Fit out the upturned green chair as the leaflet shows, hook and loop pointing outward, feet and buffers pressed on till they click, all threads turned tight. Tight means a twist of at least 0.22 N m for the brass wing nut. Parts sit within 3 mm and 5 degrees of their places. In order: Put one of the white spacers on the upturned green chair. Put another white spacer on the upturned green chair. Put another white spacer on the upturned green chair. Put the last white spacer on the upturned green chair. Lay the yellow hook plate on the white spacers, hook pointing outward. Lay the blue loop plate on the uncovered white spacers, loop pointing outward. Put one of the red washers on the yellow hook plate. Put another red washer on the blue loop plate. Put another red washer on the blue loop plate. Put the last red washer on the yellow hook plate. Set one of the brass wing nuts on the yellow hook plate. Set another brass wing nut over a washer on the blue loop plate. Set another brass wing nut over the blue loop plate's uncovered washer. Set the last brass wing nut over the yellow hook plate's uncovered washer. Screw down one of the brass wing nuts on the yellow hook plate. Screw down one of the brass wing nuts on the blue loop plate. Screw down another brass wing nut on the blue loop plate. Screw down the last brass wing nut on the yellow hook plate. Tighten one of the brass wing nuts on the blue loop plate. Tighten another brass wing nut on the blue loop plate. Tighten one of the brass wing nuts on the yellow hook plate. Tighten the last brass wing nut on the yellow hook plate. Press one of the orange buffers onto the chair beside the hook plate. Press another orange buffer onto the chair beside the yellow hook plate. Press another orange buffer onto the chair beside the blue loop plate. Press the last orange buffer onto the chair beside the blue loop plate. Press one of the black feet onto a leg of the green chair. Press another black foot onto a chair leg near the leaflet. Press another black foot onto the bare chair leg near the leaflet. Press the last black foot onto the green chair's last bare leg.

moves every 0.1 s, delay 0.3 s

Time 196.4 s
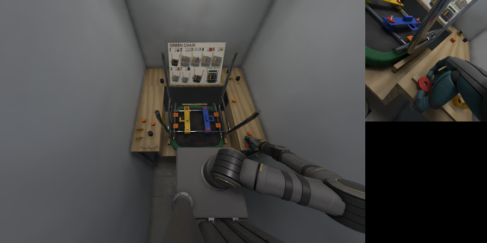C562 R608692310486599498486500599019t514516590i514561591m505536562e601584243 E500562

Rt500504500i500495500
Rt500500499i500499500
Rt500502499i500498499m500500499
Rt500503499i500497498m500500497
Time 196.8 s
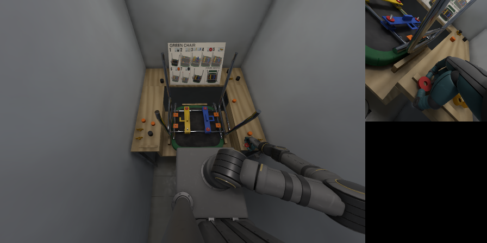C562 R608693310485599498487500599015t514519591i514556592m505536562e601584242 E500562

Rt501504499i501496498
R499499501t500504499i501495498m500500497
R499497501m500500497
R500495501
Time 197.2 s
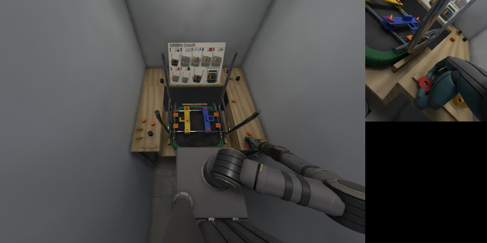C562 R608693310485599498487500599013t514520590i514555591m505536560e601584242 E500562

R500492501m500500497
R500490501
hold
R500495501
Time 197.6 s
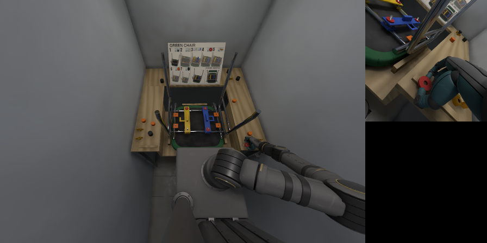C562 R608692310485599498487500599012t514521591i515555591m505536557e601584242 E500562

Rm500501499
hold
hold
R498491507500496500500
